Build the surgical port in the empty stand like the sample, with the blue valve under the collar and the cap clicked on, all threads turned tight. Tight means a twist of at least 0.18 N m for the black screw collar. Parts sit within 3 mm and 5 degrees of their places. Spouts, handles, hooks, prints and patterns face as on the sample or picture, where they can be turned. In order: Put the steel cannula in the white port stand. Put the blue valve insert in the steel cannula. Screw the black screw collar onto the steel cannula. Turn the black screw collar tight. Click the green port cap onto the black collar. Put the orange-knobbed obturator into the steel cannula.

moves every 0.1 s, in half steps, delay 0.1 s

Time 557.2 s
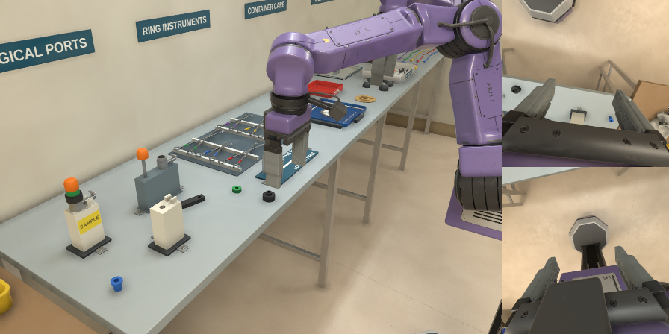C527 R583572508500600500552500585094e647540557 L516595422500600500448500415094e597531443

hold
B503500501
B512500502
B524500504
B537500506
B547500507
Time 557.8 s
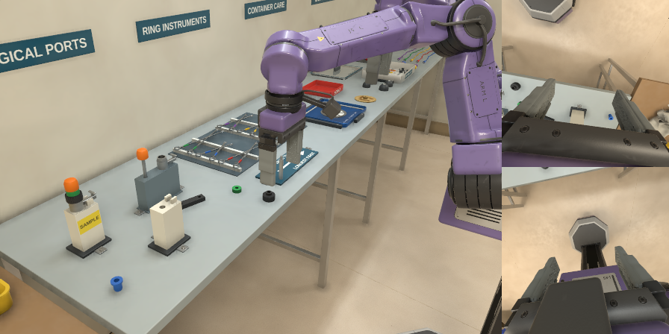C527 R578572510499600500552500586094e643540559 L512595424499600500448500414094e593531445

B555500509
B561501510
B566501511
B567501510
B566501509
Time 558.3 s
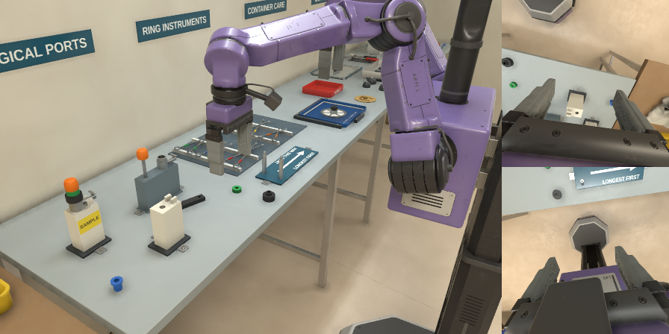C527 R545572525500600500548500588094e607540577 L483595437500600500452500412094e563531461

B563501509
B558500508
B550500507
B540500506
B529500505
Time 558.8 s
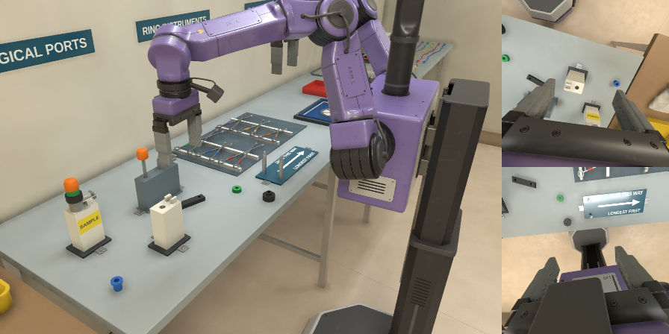C527 R520573536500600500546500589094e583540588 L460596446500600500454500411094e541531471

B517500503
hold
hold
hold
hold
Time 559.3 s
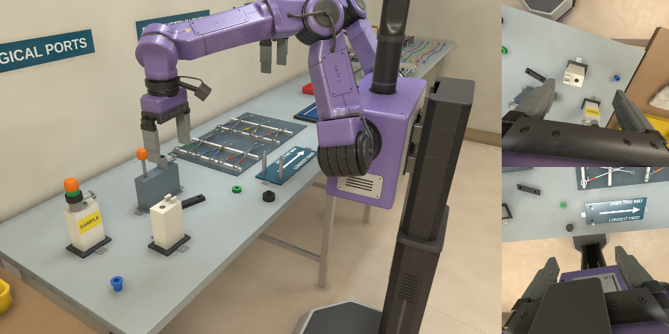C527 R515572537500600500545500589094e575540592 L456595447500600500455500411094e534531475

hold
hold
R500492500e500492500 L500492500e500492500
R504476499e500478500 L502476499e500478500
R502462499e500462500 L502462499e500462500
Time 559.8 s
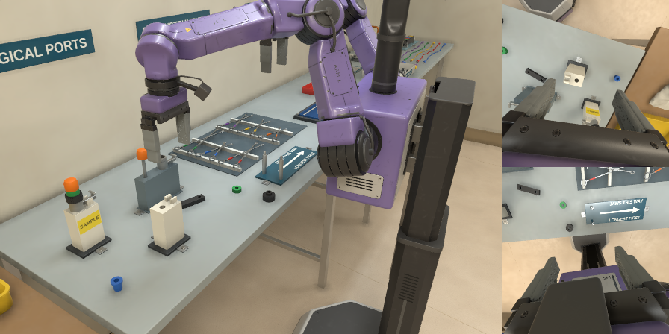C527 R515571538500600500545500589094e575539592 L455594448500600500455500411094e534530475

R500458500e500456500 L500458500e500456500
R500466500e500464500 L500466500e500464500
hold
hold
hold
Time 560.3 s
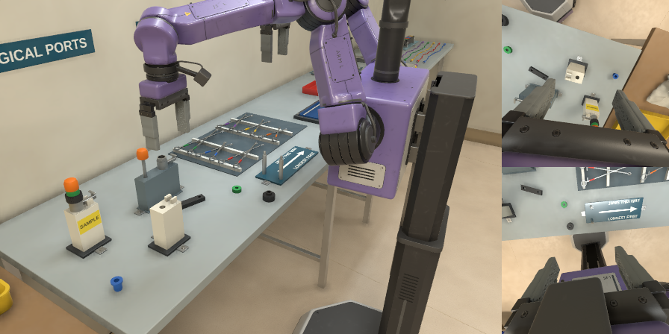C527 R515565538500600500545500589094e575533592 L455588448500600500455500411094e534523475

R506498513500502500500 L495498516500506500460
R513498527500506500500 L489498537500514500460
R529500556500514500500 L478498568500528500472
R541500581500520500500 L469498594500538500500
R552500601500524500500 L463500613500546500500
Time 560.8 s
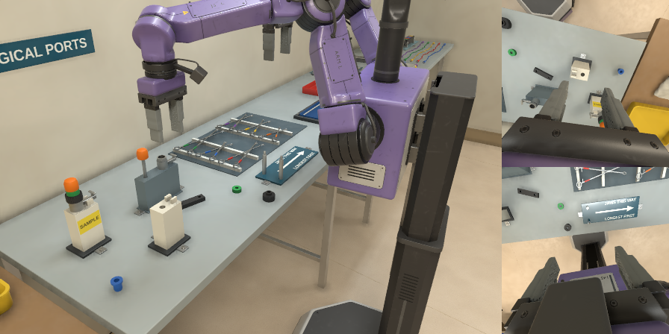C527 R518565545500600500551500586094e580534597 L452588457500600500443500418054e533524476

R557500610500524500500 L461500620500548500500e478514522
R559500611500526500500 L461502620500550500500e472512511
R559500611500526500500 L460504618500550500500e467512502
R556498608502526499500 L462512615503550501500
R554498600501524497500 L461520614503548501500e454518502
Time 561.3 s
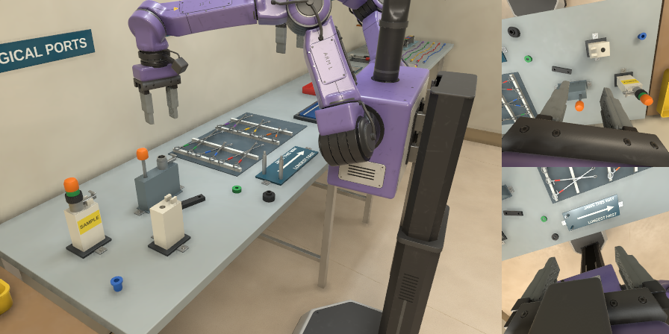C527 R530565569499600499566501575094e598539610 L443589482500600499417500444052e527527478

R543498581501518497500 L462536611503548501500e449524504
R529500558501512497500 L463550607501548502500
R514500531502508499500 L465566600501548502500
L468580588500550500500
L473592578502550499500
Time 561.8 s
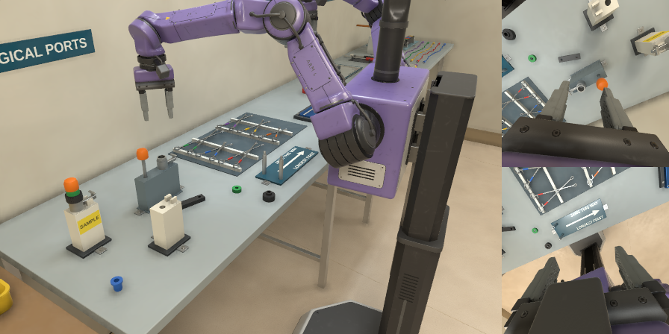C527 R536565581500600500573500568094e606542614 L436599504500600499403500476052e516534481

R500500500 L477602566502550499500e450544514
L481608557503548501500e454544513
L484608547501546502500
L488592533501538502500
L491570524501530502500
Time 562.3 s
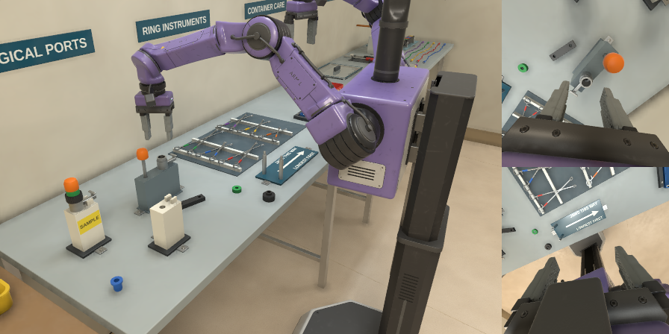C527 R536565581500600500573500568094e607542614 L432621517500600500401501511052e506544485

L495542512
L497518505
hold
hold
hold
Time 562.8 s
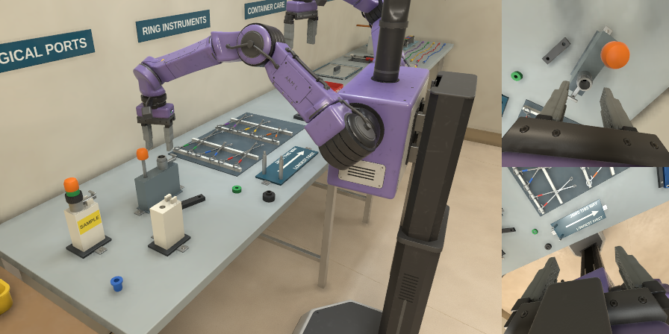C527 R536565581500600500573500568094e607542614 L431626518500600500402500518052e504546486

L500500500
L500508500
L502520499
L503540501
L503556501
L503562501
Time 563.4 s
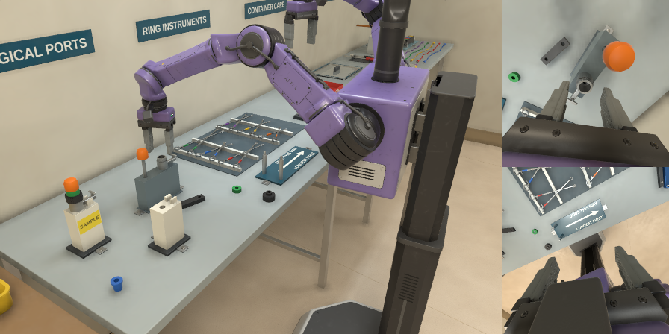C527 R537565581500600500573500568094e606542614 L431632518500600500402500518052e504548486

L502552499500498500500
L500534500
L500518500
L500506500500500500500
hold
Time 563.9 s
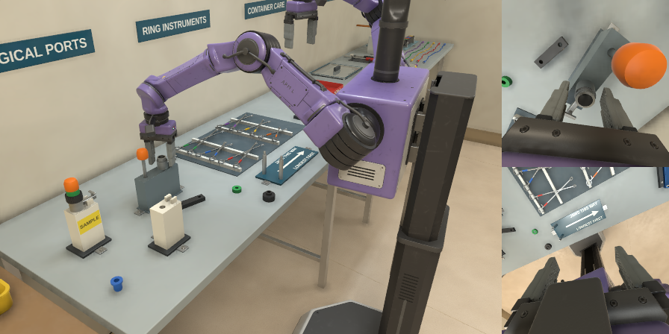C527 R536565581500600500573500568094e606542614 L431639518500600500401500517052e502551487

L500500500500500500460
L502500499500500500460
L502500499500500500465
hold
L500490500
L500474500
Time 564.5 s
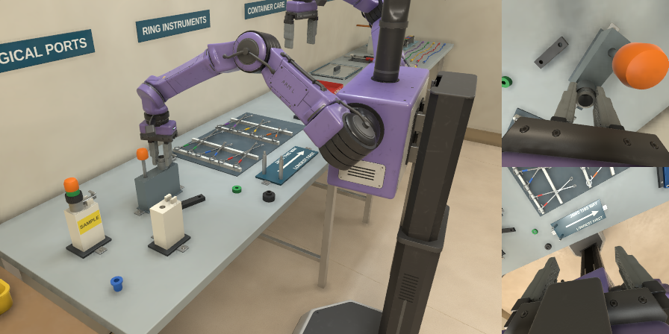C527 R536565581500600500573500568094e607542614 L432639518500600500401500517029e502551487

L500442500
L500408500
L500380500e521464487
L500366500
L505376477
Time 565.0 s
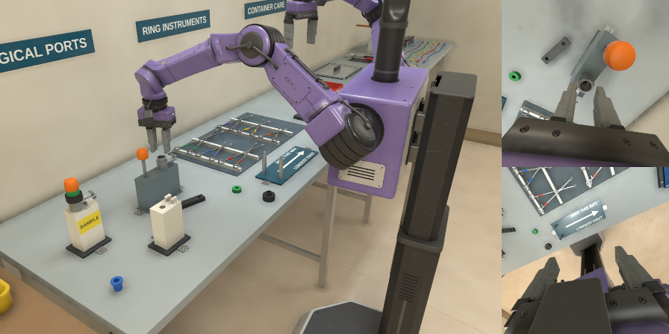C527 R536565581500600500573500568094e606542614 L432623518500600500401500517007e506544485

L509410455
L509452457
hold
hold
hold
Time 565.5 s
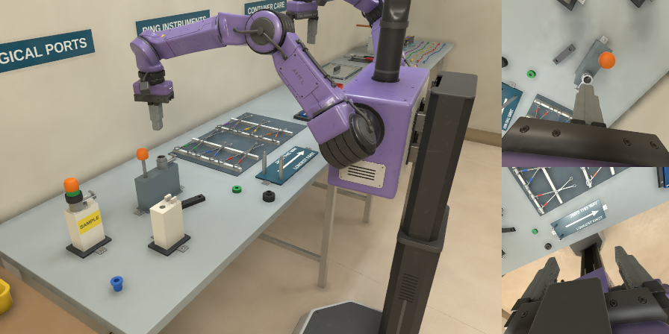C527 R537565580500600500573500568094e607542614 L433608512500600500401500517000e509538480

L499502503500500500540
L499516504500500500540
L499534511500500500540
L497566522500500500519
L493590532
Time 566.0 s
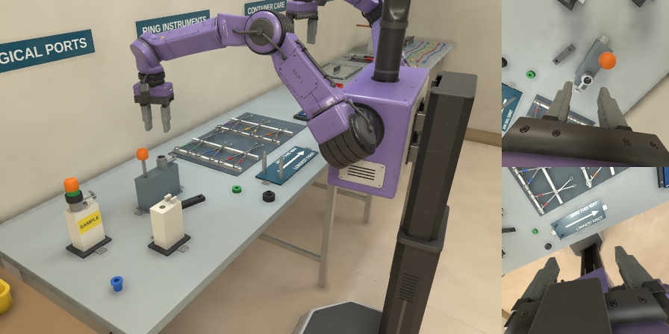C527 R537565581500600500573500568094e607542614 L433611513500600500401500517042e508539481

L493588532
L495570525
L498538513
L499516504
hold
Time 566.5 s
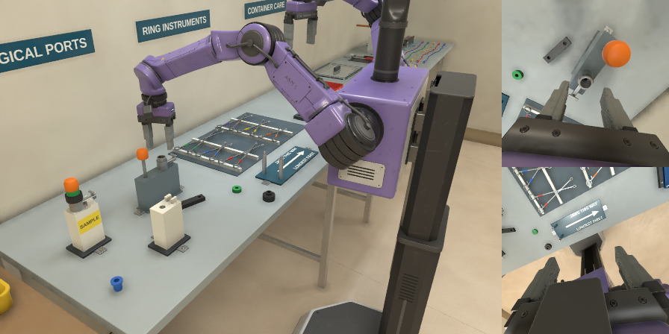C527 R536565581500600500573500568094e607542614 L432626519500600500401500517052e504546485

hold
hold
L500514500
L500528500
L499548498500502500500
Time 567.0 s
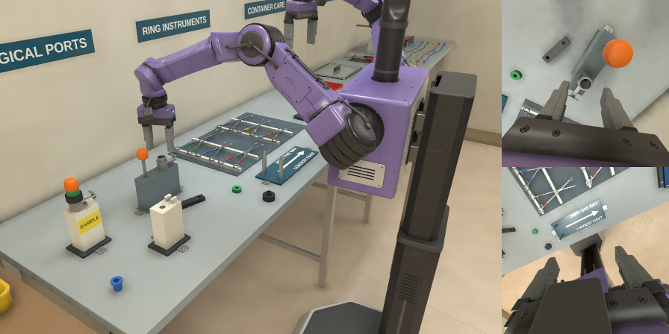C527 R536565581500600500573500568094e607542614 L432629519500600500401500517052e504547486

L499560498
L499558498
L500544500
L500524500
hold
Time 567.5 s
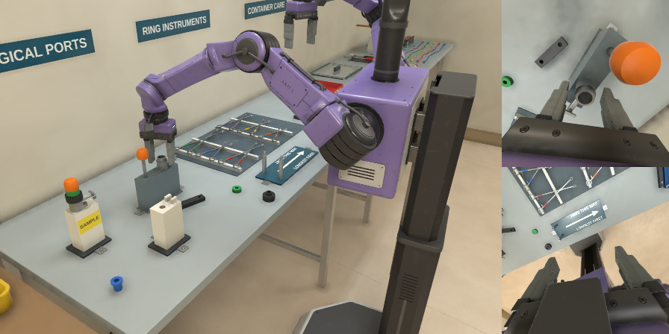C527 R536565581500600500573500568094e607542614 L431639519500600500402500518052e502550487

hold
L500500500500500500460
L500500500500500500460
L500500500500500500460
L500500500500500500490
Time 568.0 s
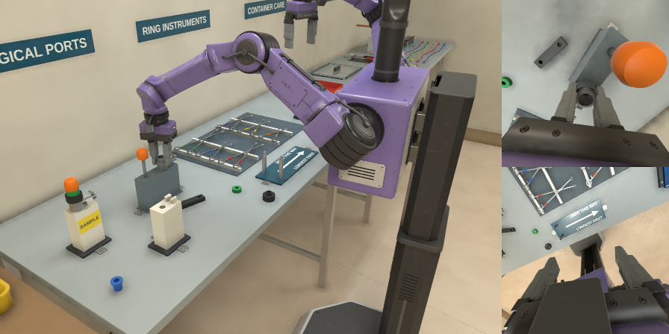C527 R536565581500600500573500568094e607542614 L431639519500600500402500518029e502551487

L500498500500500500490
L500484500500500500490e506496504
L500462500
L500424500
L500392500
L502370499
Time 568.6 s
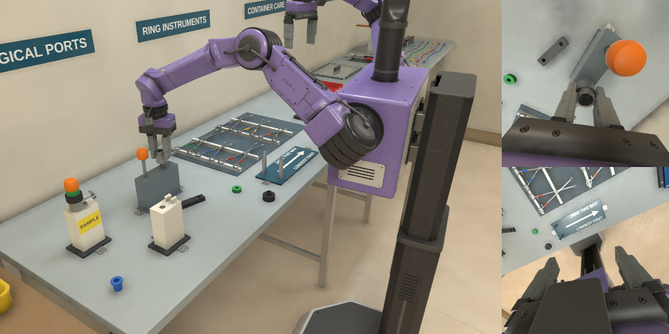C527 R536565581500600500573500568094e606542614 L431632519500600500402500518029e503549487

L502366493
L508386460
L515414422e536444461
L522446388499498498500
L528466371
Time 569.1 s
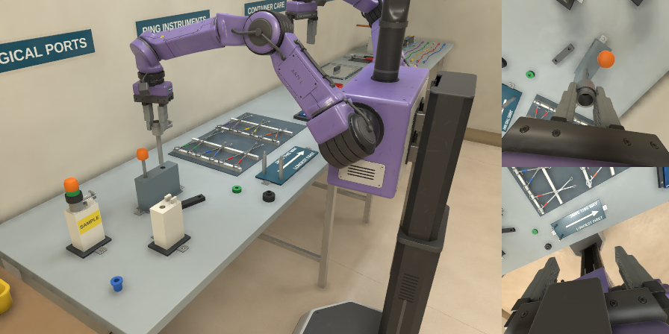C527 R536565581500600500573500568094e606542614 L433607509500600500402500518029e511536478

L530476364
L531480362497498499500
L531482362
L531484362500496500500
L530492364e534470443
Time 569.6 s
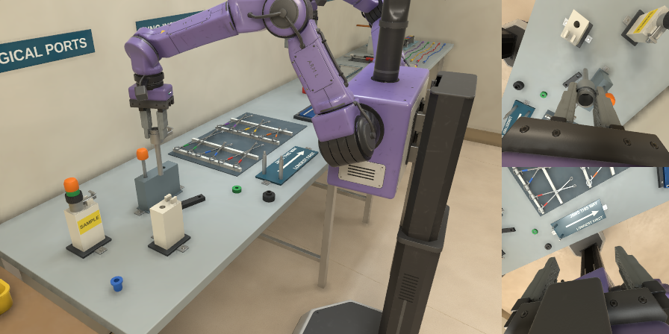C527 R536565581500600500573500568094e606542614 L440602480500600500401500516029e519525465

L528504371500496500500
L522516398
L515522430
L509520461
L503514484
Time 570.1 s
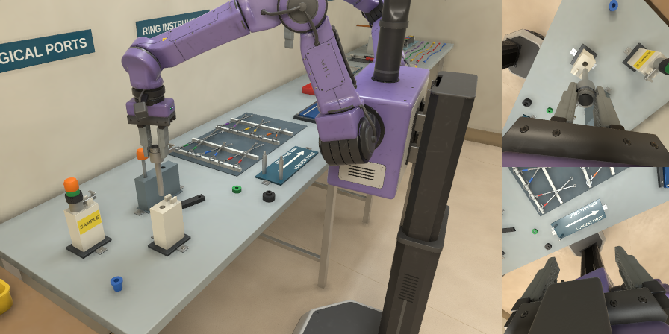C527 R536565580500600500573500568094e606542614 L444605460500600500401500515029e523522457

hold
hold
hold
L500508500500502500500
L499516498
L499524498500504500500
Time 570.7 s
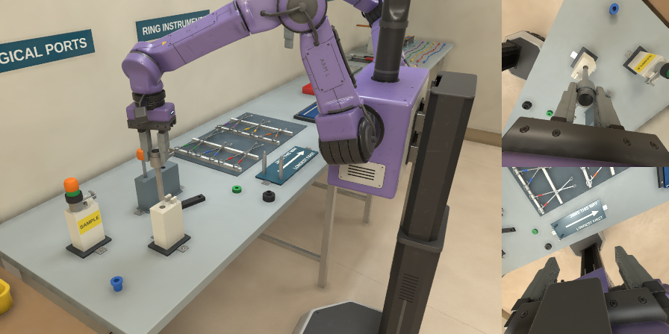C527 R536565581500600500573500568094e607542614 L444607459500600500401500515029e523523457

L499526498
L500520500
L502514499
L500508500
L502506499
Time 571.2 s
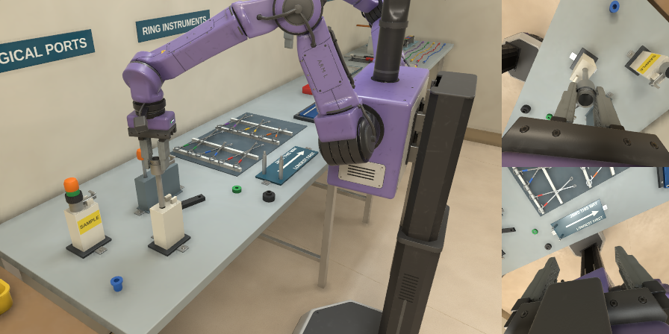C527 R536565581500600500573500568094e607542614 L444611459500600500401500517029e521523456

L500504500
L500504500
hold
hold
hold
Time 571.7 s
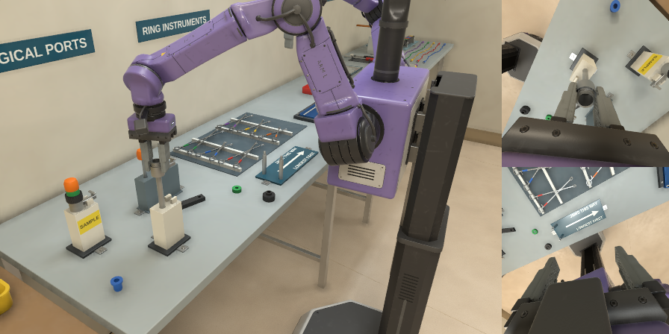C527 R536565581500600500573500568094e607542614 L444612459500600500401500517029e521523456

L502518499
L502538499
L502572499
L500592500
L500594500e458524512
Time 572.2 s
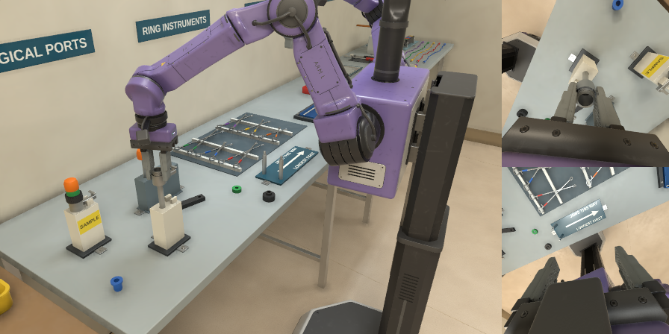C527 R537565581500600500573500568094e607542614 L444620459500600500401500517029e519524457

L500582500
L502558499
L503540501
L503522501
hold
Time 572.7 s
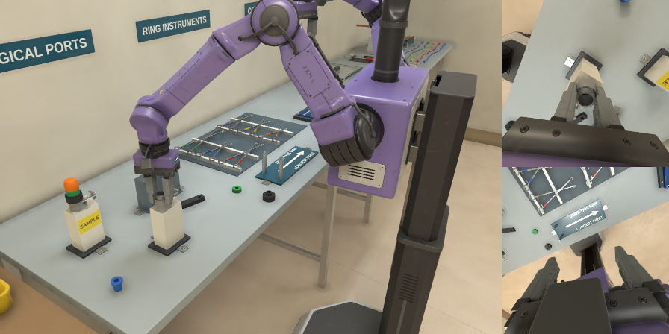C527 R536565581500600500573500568094e607542614 L444635459500600500401500517029e511529458

L500502500
hold
hold
L500500500
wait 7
L500500500500500500518
hold
hold
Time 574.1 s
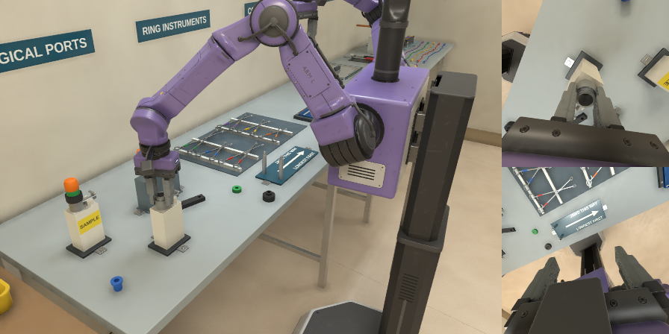C527 R536565581500600500573500568094e606542614 L444635459500600500401500517045e511529458

hold
L500496500
L500484500
L499466496
L493444485
L485438467500500500503
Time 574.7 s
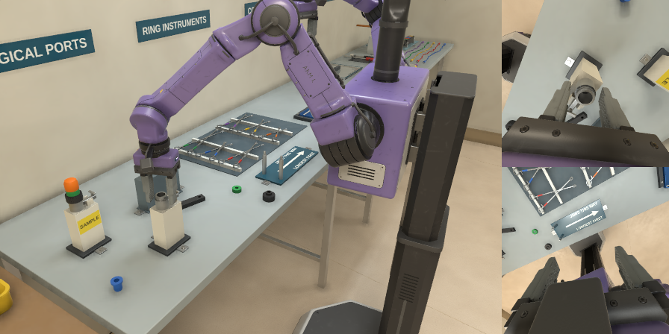C527 R536565581500600500573500568094e606542614 L444632459500600500401500517047e513528457

L471474442
L459524419
L450564405
L446578400
L449580401e432558453
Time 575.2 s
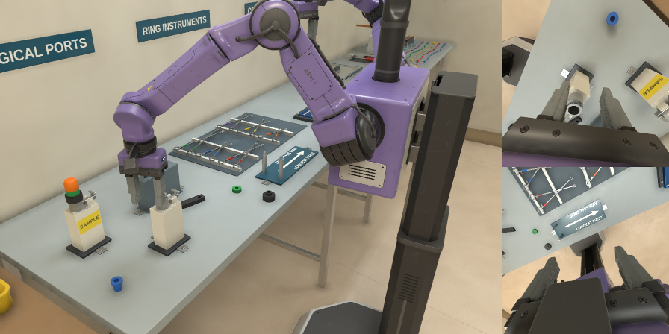C527 R536565581500600500573500568094e607542614 L437632444500600500401500517050e505532448

L452578402e435564454
L454576403e438568453
L456572409
L463558426
L473542448
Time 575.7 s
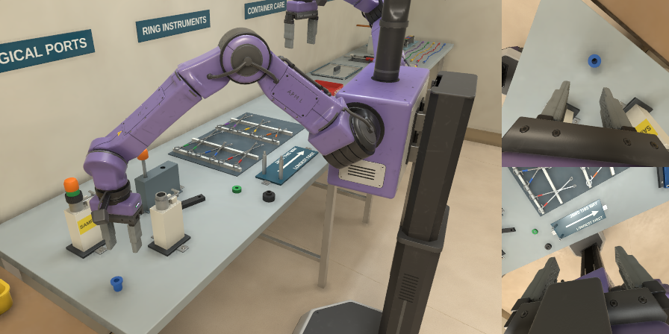C527 R536565581500600500573500568094e607542614 L427648424501600500401501517050e493546438

hold
L494508489
hold
L500500500
hold
